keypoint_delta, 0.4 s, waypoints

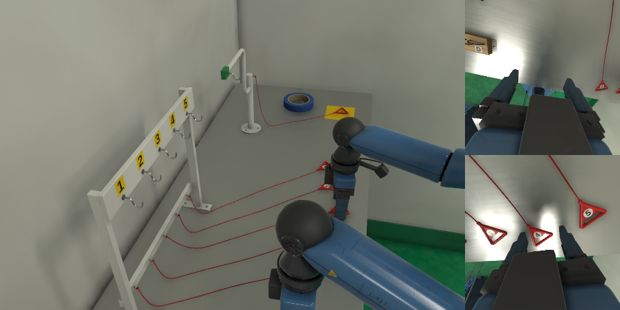R 244 748 816, 0 100 0, 17 0 99, 66. L 75 628 399, 0 100 0, 22 0 98, 94. Camera 1610, -3 57 82, 100 5 0

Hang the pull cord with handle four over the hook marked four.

R500500500499501495501501504 L499501501501499499501499499
